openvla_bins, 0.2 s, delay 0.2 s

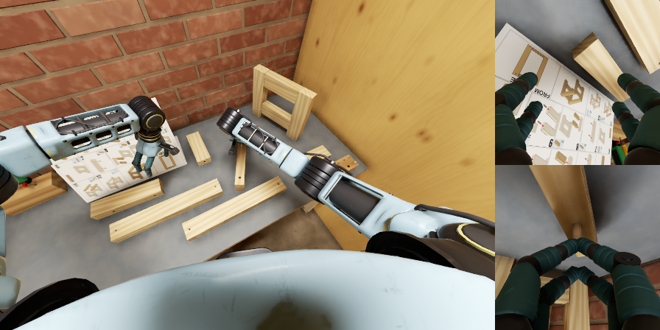R -22 -116 749, 14 8 99, -96 -25 15, 0, tips 18 -5 130, 19 5 131, -19 6 130, -19 -4 130. L -339 -14 619, -34 55 76, -27 72 -64, 84, tips 18 50 131, 19 -50 131, -19 -50 131, -19 50 131. Base. Camera 1449, 0 -51 -86

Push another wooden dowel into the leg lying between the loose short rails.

128 131 133 128 128 128 0 128 122 132 128 137 135 128 137 135 128 118 135 128 128 128 128 128 128 192 128 128 128 128 128 128 128 128 128 128 128 128 128 128 128
